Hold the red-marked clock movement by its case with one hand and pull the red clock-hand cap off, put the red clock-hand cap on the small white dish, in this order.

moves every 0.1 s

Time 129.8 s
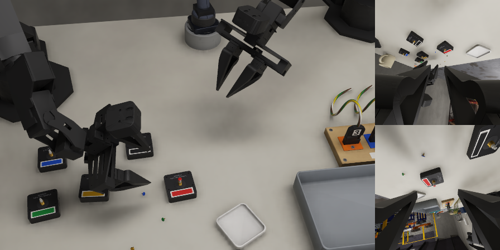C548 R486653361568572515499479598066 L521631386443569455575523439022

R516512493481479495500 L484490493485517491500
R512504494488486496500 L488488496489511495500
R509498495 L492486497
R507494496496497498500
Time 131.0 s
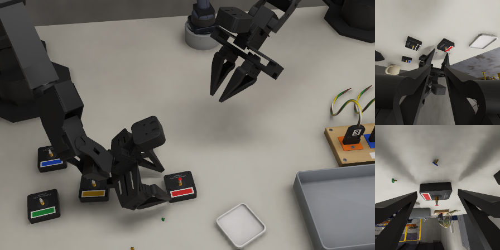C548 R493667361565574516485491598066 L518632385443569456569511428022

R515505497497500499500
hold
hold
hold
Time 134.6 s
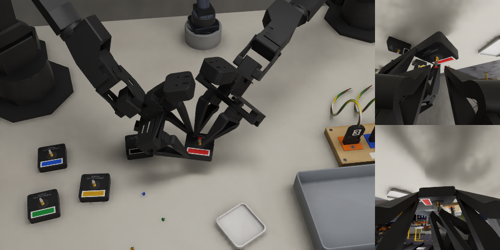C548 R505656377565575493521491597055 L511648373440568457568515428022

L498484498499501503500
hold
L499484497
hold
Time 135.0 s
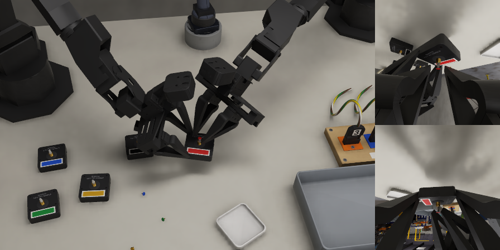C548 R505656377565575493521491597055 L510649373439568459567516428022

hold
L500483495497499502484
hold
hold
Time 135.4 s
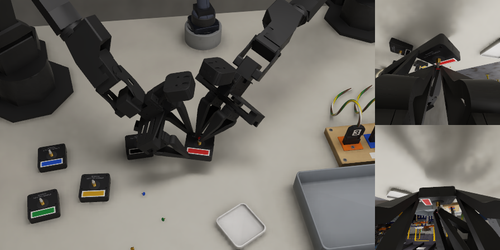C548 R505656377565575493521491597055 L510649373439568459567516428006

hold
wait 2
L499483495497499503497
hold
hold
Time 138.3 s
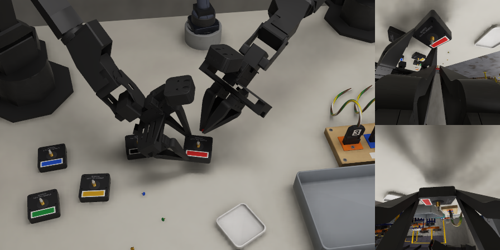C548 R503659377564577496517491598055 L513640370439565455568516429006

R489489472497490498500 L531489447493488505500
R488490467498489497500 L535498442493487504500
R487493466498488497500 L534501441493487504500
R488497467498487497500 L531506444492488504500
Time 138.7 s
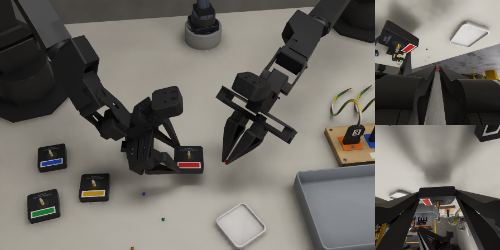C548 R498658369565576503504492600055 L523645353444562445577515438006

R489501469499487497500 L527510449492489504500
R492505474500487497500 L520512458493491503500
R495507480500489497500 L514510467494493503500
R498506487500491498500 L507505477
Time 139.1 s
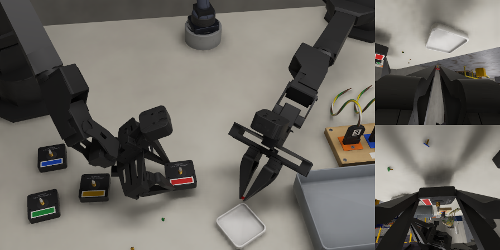C548 R495662362565575513490491599055 L530655342449559438582513445006

R502503491500493498500 L501499485495497502500
L499492491
hold
R503493494498499498500
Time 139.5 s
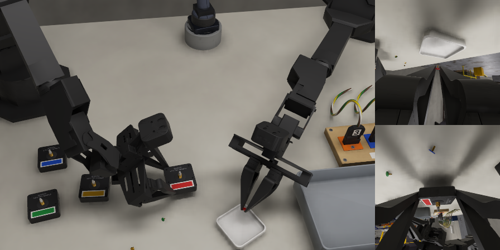C548 R495665362564575518485489598055 L530658340450558436583512446006

L498481496
hold
hold
R503497491 L497490496
R503501489497501498500 L497497495
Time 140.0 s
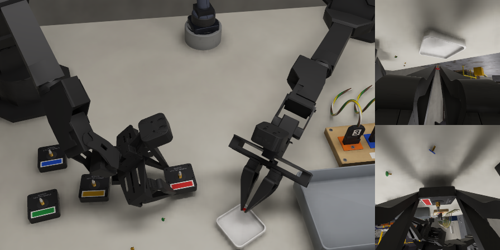C548 R495665362564575518485489598055 L530659339450558436583512446006

R503504488 L497502495
R504503488 L497501496
R504501490 L497496496
R504499491 L497494497
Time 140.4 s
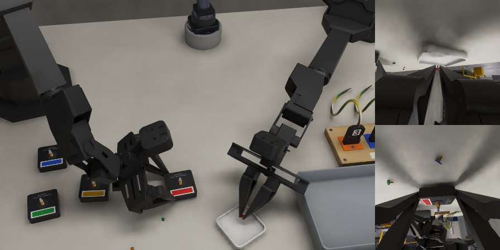C548 R495668360564575517485490598055 L530664339450558435584513447006

L498494498
hold
L498490498
hold
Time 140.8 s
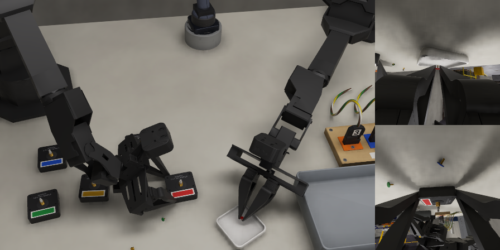C548 R495669360564575517485490598055 L530665339450557435584513447006

hold
L498491498
L498493497
L498494497
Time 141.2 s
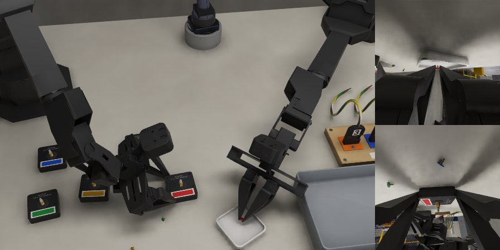C548 R495669360564575517485490598055 L530666339450557435584513447006

L498493498
hold
hold
R502494493498500498511 L498488498498500501510
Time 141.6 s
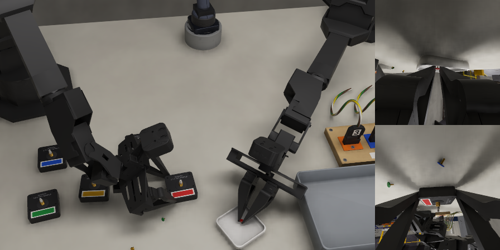C548 R495669360564575517485490598055 L530667339450557435584513447006

hold
hold
R503492493498501498500
R503489493 L498484498497500502500
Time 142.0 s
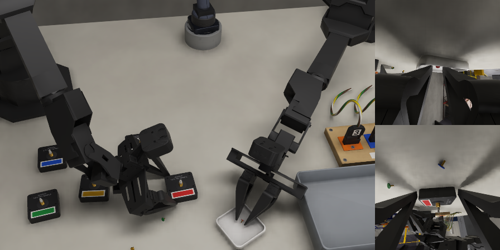C548 R495669360564575517485490598066 L530667339450557435584513447016

R500475492496500497500 L500465500496501503500
R497459491496500496500 L502444503495501503500
R492444489495500495500 L507429508
R487437489 L511417510494500504540
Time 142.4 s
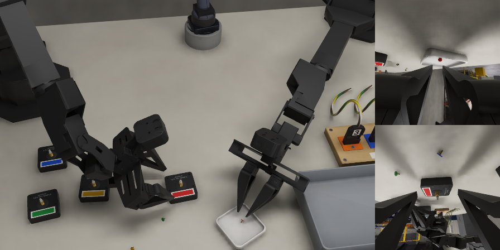C548 R493662360565574517484491598066 L531662342449558436583513446016

R482437488 L515417515494499504540
R480439489 L519426518495499503540
R479446489496501498500 L520437519495499502539
R481454490496501499500 L518445517495499502500
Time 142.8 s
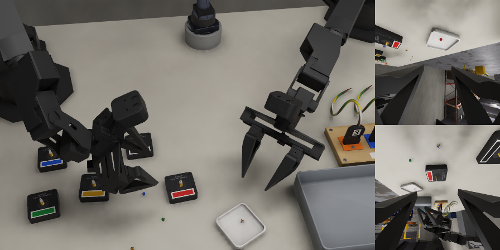C548 R486648358566573517484492598066 L536648348449557436583513445049

R487465492 L513455510
L508462504
L505467500
hold
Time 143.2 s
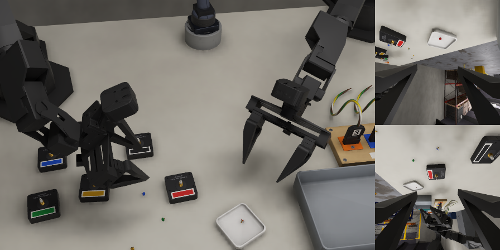C548 R484645357565574517484492598066 L538646351449557436583513446065

hold
hold
hold
hold
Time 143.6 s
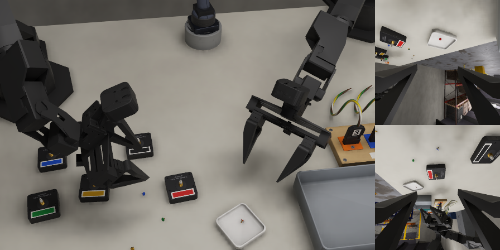C548 R484645357565574517484492598066 L538646351449557436583513446065

hold
hold
hold
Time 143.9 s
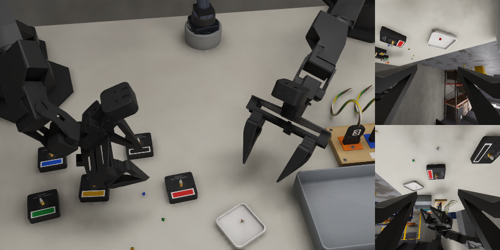C548 R484645357565574517484492598066 L538646351449557436583513446065

hold
hold
hold
hold
hold
hold
hold
hold
hold
hold
hold
hold
hold
hold
hold
hold
hold
hold
hold
hold
hold
hold
hold
hold
hold
hold
hold
hold
hold
hold
hold
hold
hold
hold
hold
hold
hold
hold
hold
hold
hold
hold
hold
hold
hold
hold
hold
hold
hold
hold
hold
hold
hold
hold
hold
hold
hold
hold
hold
hold
R501486495
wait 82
done
